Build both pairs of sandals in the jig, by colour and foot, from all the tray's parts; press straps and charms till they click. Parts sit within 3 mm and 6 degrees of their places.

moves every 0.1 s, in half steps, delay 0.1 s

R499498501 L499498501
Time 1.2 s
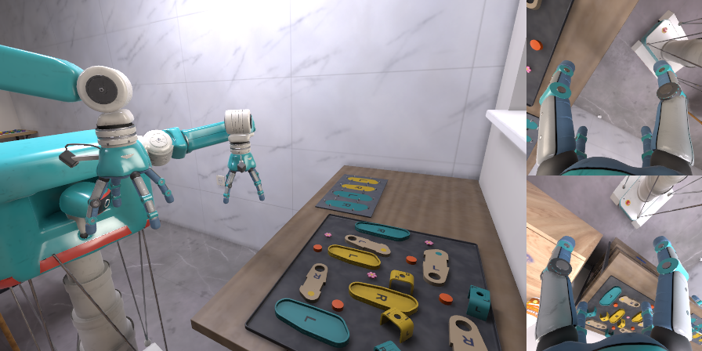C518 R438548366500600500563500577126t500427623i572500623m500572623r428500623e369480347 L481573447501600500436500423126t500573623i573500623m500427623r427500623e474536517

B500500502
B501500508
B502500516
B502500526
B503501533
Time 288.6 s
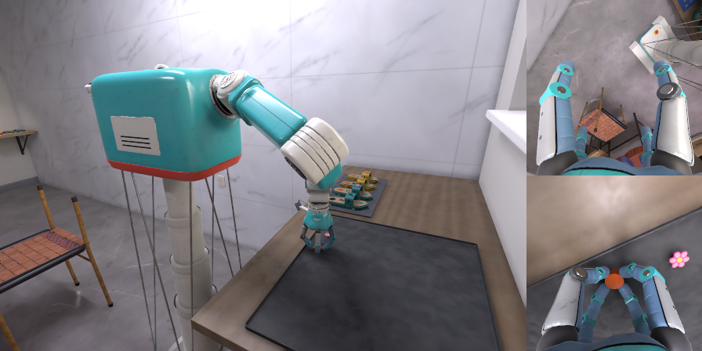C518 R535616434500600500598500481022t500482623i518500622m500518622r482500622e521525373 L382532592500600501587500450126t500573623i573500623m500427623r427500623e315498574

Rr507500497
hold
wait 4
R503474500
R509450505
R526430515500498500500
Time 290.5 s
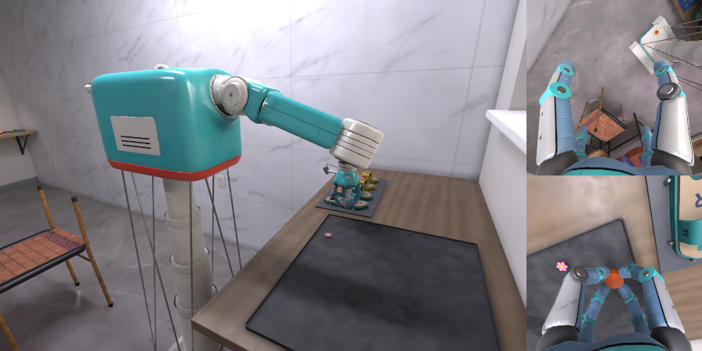C518 R568600479500600499600500492022t500482623i518500622m500518622r483500622e551533409 L382532592500600501587500450126t500573623i573500623m500427623r427500623e315498574

R513498624500492500500
R502508622501492499500
R493520614501494499500
R490532593501496499500
R489536567501496499500
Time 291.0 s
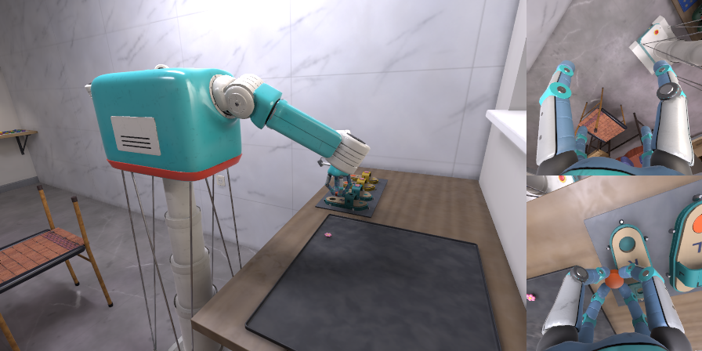C518 R567603507500600499600500497022t500482623i518500622m500518622r483500622e554543434 L382532592500600501587500450126t500573623i573500623m500427623r427500623e315498574

R491528537
R497514516
R499506504
R499500499
hold
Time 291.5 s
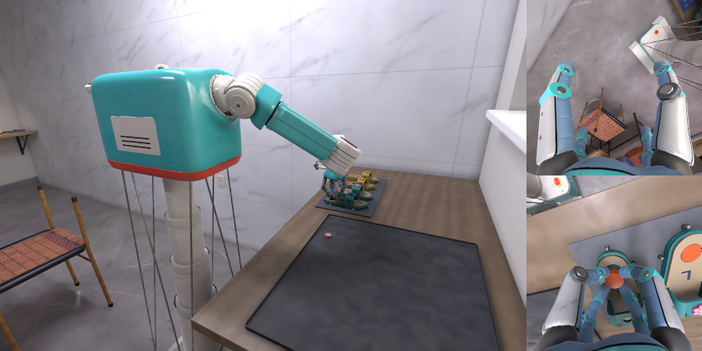C518 R566609515501600499600499499022t500482623i518500622m500518622r483500622e552547444 L382532592500600501587500450126t500573623i573500623m500427623r427500623e315498574

hold
hold
R497498500
R494498500
R494502500
R497506497
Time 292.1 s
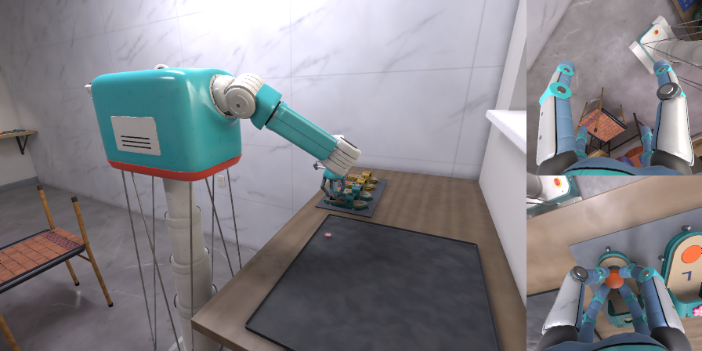C518 R565609515501600500600499499022t500482623i518500622m500518622r483500622e551548444 L382532592500600501587500450126t500573623i573500623m500427623r427500623e315498574

R499506499
R500506500
R500504500
R499504499
hold
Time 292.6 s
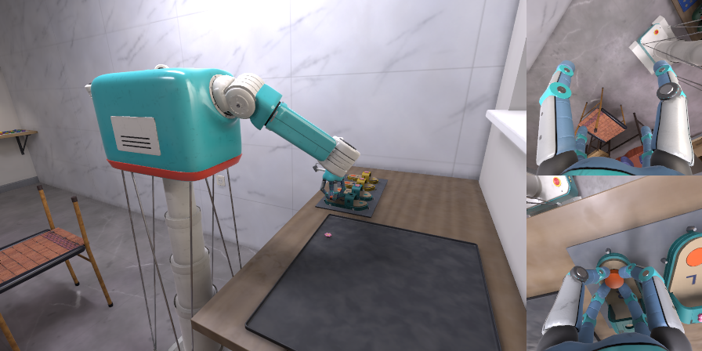C518 R565611515501600500600499499022t500483623i518500622m500518622r483500622e551548444 L382532592500600501587500450126t500573623i573500623m500427623r427500623e315498574

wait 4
Rt500502499i497500499m500497499r503500499
R501496499t500500499i499500500m500499500r501500500
R501492499t500498500i502500500m500501500r499500500
R500488500t500498500i503500500m500503500r497500500
R499486499
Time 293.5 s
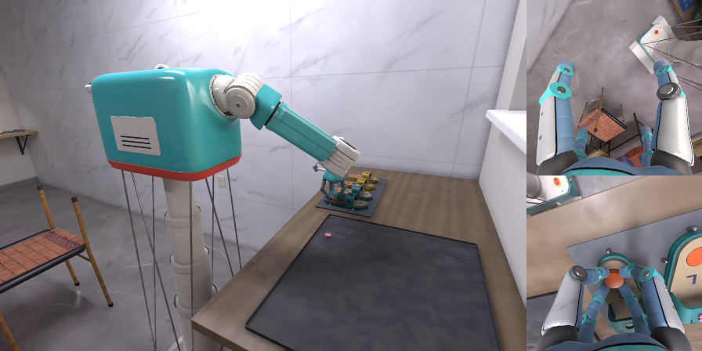C518 R565610515501600499600499499024t500481622i519500623m500519623r482500623e551548444 L382532592500600501587500450126t500573623i573500623m500427623r427500623e315498574

R499488499t500499500
Rt500499500
Rt500498500i501500500m500501500r499500500
Rr499500500
Rr499500500
hold
Rt500499501
hold
Rr499500500
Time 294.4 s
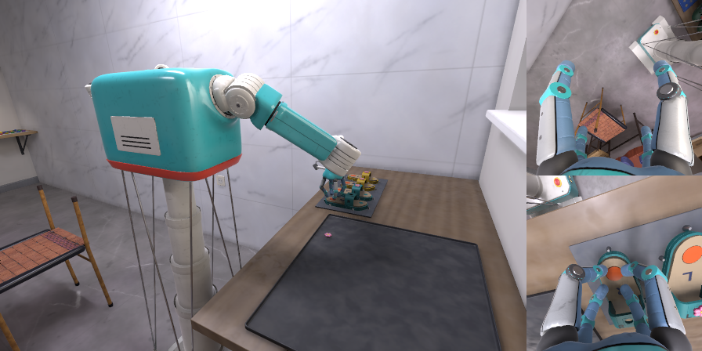C518 R565609515501600500600499499031t500477623i522500623m500522623r478500623e551548444 L382532592500600501587500450126t500573623i573500623m500427623r427500623e315498574

R499494499t500496500i505500500m500505500r495500500
R498482496t500488500i513500501m500513501r487500501
R499468489500502500500
R499456467500508500500i509500500m500509500r491500500
R498454445501514501500
R495468415501520501500
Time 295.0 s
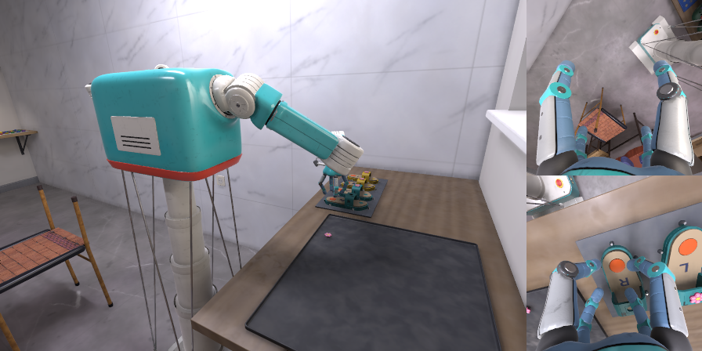C518 R565603512501600499600499496053t500466623i533500623m500533623r467500624e553545440 L382532592500600501587500450126t500573623i573500623m500427623r427500623e315498574

R488486393500526500500
R480496381500530500500
R473498380500530500500e476460385
R464498380500530500500
R456498384500530500500
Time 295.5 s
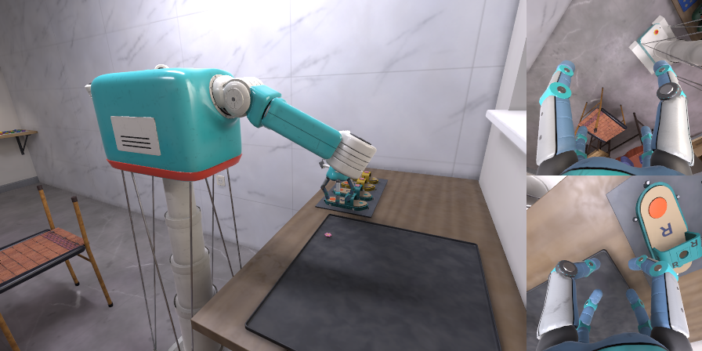C518 R562599484501600500596499473056t500465623i534500623m500534623r465500623e550538412 L382532592500600501587500450126t500573623i573500623m500427623r427500623e315498574

R449500388499530501500
R447502397499528501500
R452512418500524500500
R461520441500518500500
R477520466
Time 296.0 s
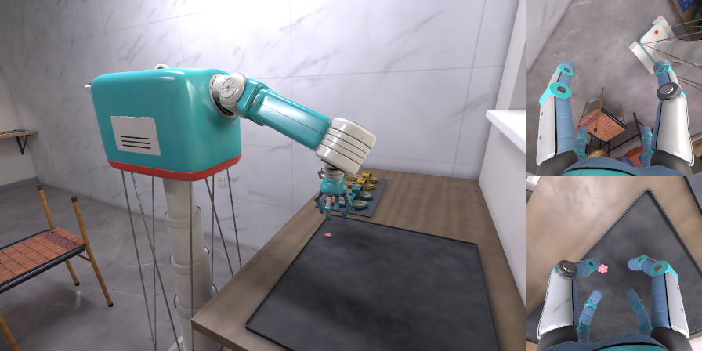C518 R549601454501600500585500447056t500465623i534500623m500534623r465500623e536527385 L382532592500600501587500450126t500573623i573500623m500427623r427500623e315498574

R489512485499504501500
R497506495
hold
hold
hold
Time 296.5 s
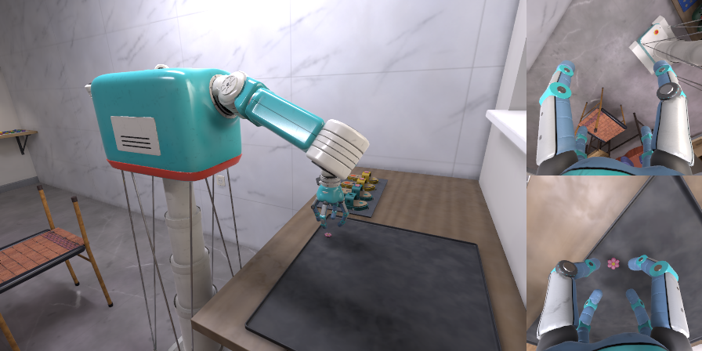C518 R547604451500600500583500444056t500465623i534500623m500534623r465500623e534527384 L382532592500600501587500450126t500573623i573500623m500427623r427500623e315498574

hold
R497518500t500509500i492500500m500492500r508500500
R496540499t500512500i488500500m500488500r512500500
R496550499501502499500t500513500i488500500m500488500r512500500
R499548499t500513500i488500500m500488500r512500500
R499534499t500506500i488500500m500488500r512500500
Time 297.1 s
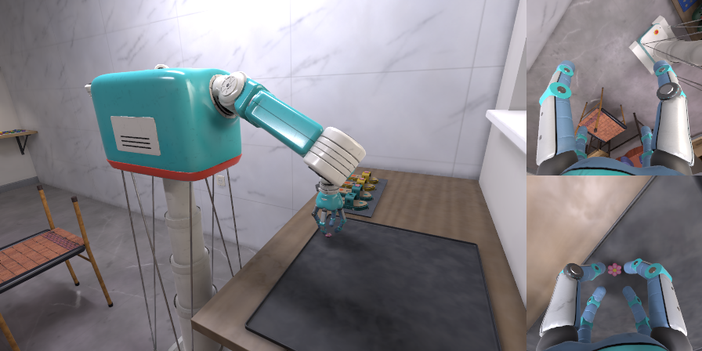C518 R547612451500600500582500443033t500478623i524500623m500524623r476500623e532534385 L382532592500600501587500450126t500573623i573500623m500427623r427500623e315498574

R500518500t500506500i495500500m500495500r505500500
R500508500t500504500i494500500m500494500r506500500
Rt500504498i496500498m500496498r504500498
Rt500505497i493500496m500493496r507500496
hold
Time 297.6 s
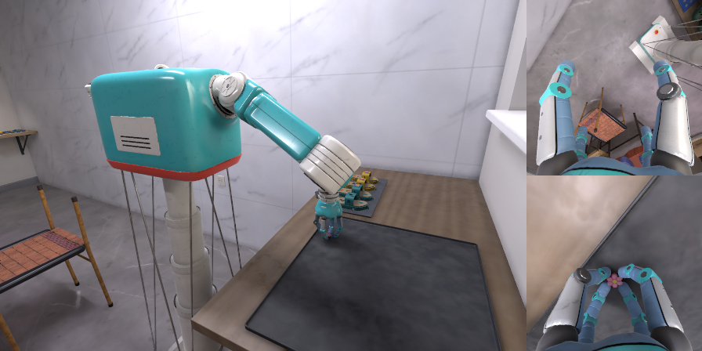C518 R547616451501600500582500443019t500484624i517500624m500517624r483500624e531536385 L382532592500600501587500450126t500573623i573500623m500427623r427500623e315498574

Rt500504498
Ri495500498r505500498
hold
hold
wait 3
R501476501
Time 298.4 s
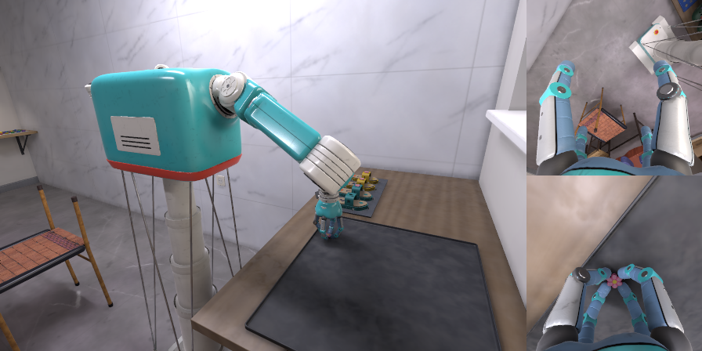C518 R547616451500600500582500443018t500485623i516500623m500516622r484500623e531536385 L382532592500600501587500450126t500573623i573500623m500427623r427500623e315498574

R507450507
R523430523500502500500
R536424540500506500500
R558440562500510500500
R570466578500512500500
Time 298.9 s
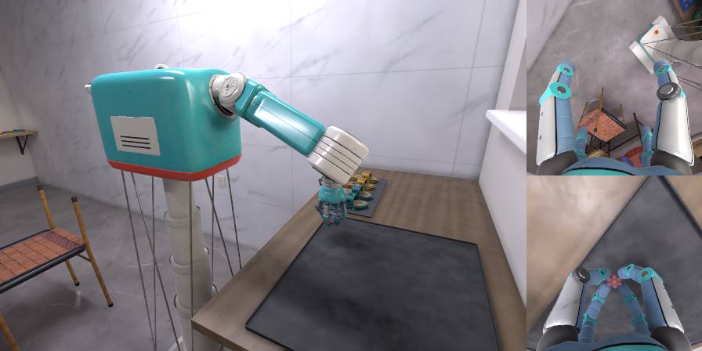C518 R551604456501600500581500442018t500485623i516500623m500516622r484500623e536531387 L382532592500600501587500450126t500573623i573500623m500427623r427500623e315498574

R574486589500512500500
R573494596500512500500
R567496599500512500500
R563496604500512500500
R559498603501512499500
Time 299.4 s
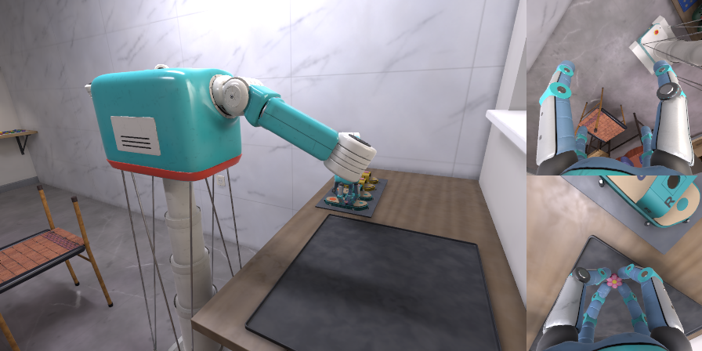C518 R569599480500600500574500433018t500485623i516500623m500516622r484500623e549539411 L382532592500600501587500450126t500573623i573500623m500427623r427500623e315498574

R551498599501512499500
R538502581501510499500
R526506561500506497500
R515506535501504499500
R507504514
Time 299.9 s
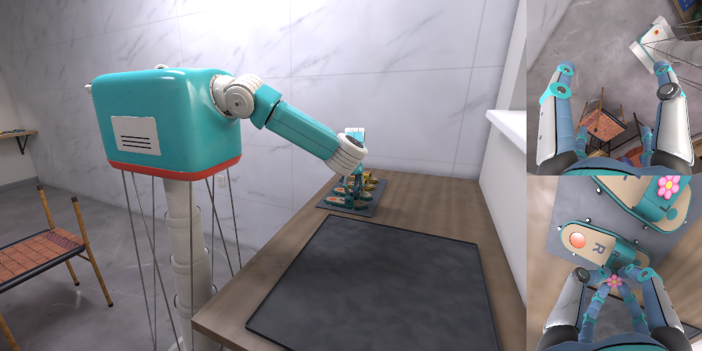C518 R580601505500600499568499426018t500485623i516500623m500516622r484500623e553545437 L382532592500600501587500450126t500573623i573500623m500427623r427500623e315498574

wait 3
Ri495501498m500495498r505501498
Ri495501498r505501498
Ri495501498r505501498
Ri495501498r505501498
Ri495501498m500494498r505501498
Ri495501498r505501498
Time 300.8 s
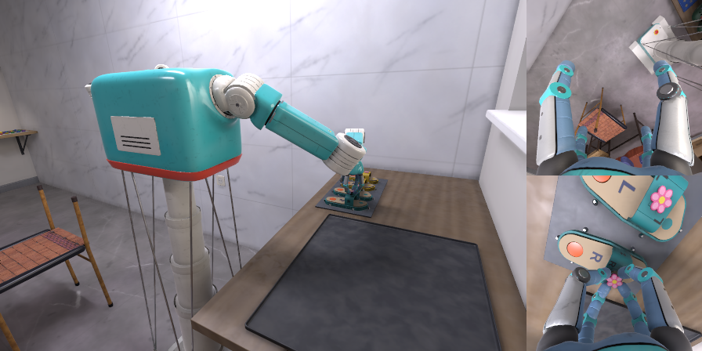C518 R581601506500600500567500426019t500485623i516500623m500516622r484500623e553545439 L382532592500600501587500450126t500573623i573500623m500427623r427500623e315498574

R500498500i495501498r505501498
Ri495501498r505501498
R500500500i495502498r505502498
R499504499i495502498r505502498
R499506499i495502498r505502498
